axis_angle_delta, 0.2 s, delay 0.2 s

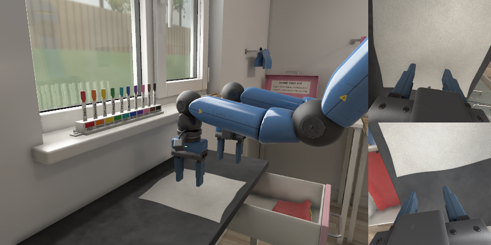R 543 -38 842, 1 0 -100, 100 1 1, 53. L 595 154 829, -1 0 -100, -100 -1 1, 56. Base. Camera 260 771 1163, 48 -84 -23, -87 -50 0

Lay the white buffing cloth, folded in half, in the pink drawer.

right position: 4.8 5.6 -1.7; rotation: 0.28 0.96 -0.02 0.6
left position: 0.1 4.7 -0.8; rotation: 0.00 0.03 1.00 0.5; gripper: 5.2
base: 0.0 0.0 0.0
